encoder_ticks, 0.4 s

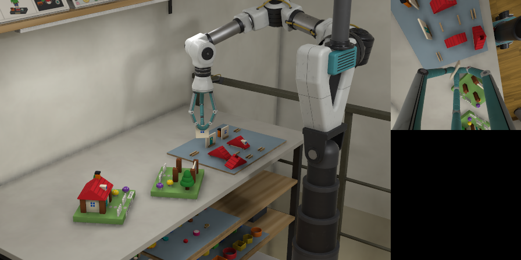R joints 102 16 -112 89 -78 71 114, 489 46 152, -1 0 -100, -71 70 1, 2, tips 0 -9 199, 4 5 199, -4 5 198. Torso joints 401. Base. Camera -922 1676 1001, 62 -69 -37, -75 -66 0
3212,2232,769,3064,1159,2861,3341,2,0,-9,199,4,5,199,-4,5,198,401,0,0,2048

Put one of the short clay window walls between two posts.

3192,2062,778,2973,1178,2852,3542,5,0,6,193,-9,-6,192,8,-5,191,400,0,0,2048
